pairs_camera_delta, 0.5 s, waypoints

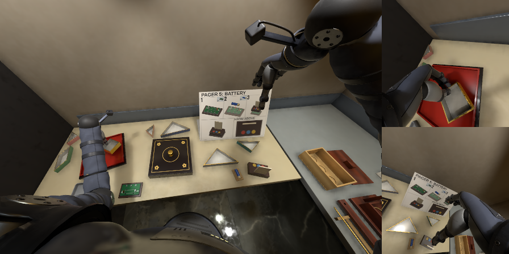R 210 -104 391, 0 65 76, 19 -75 63, 96, tips 15 -12 123, 21 106 124, 4 106 125, -13 107 122, -28 104 102. L -485 86 719, 13 69 71, 89 23 -39, 0, tips 15 -41 124, 23 -54 125, 6 -53 125, -10 -43 56, -22 -41 51. Base. Camera 679, 0 -65 -76

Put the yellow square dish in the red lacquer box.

R: position x=+0 y=+0 z=+0 thumb thumb_x=+0 thumb_y=+0 thumb_z=+0 | L: position x=+1 y=+14 z=+16 rotation rx=+0.0 ry=+0.0 rz=+0.0 thumb thumb_x=+2 thumb_y=-21 thumb_z=-9 index index_x=-2 index_y=+8 index_z=-4 middle middle_x=-1 middle_y=+9 middle_z=-5 ring ring_x=+0 ring_y=+0 ring_z=+0 little little_x=+1 little_y=+1 little_z=+1 | base forward=+0 left=+0 turn_left=+0.0
